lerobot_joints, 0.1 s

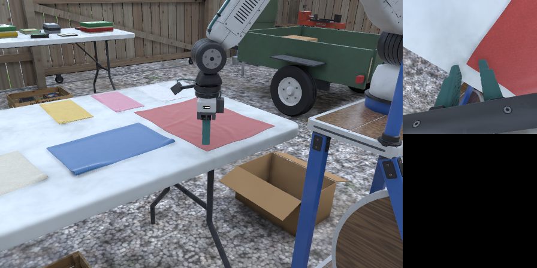R joints -64 39 105 0 36 14, 495 498 779, 0 0 -100, 76 -65 0, 26. Camera -160 1045 1159, 71 -58 -40, -62 -78 2
{"j1.pos": -63.7, "j2.pos": 39.1, "j3.pos": 105.2, "j4.pos": 0.2, "j5.pos": 35.7, "j6.pos": 14.5, "grip.pos": 24}

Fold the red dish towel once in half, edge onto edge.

{"j1.pos": -63.8, "j2.pos": 39.1, "j3.pos": 105.5, "j4.pos": 0.2, "j5.pos": 35.4, "j6.pos": 14.6, "grip.pos": 24}
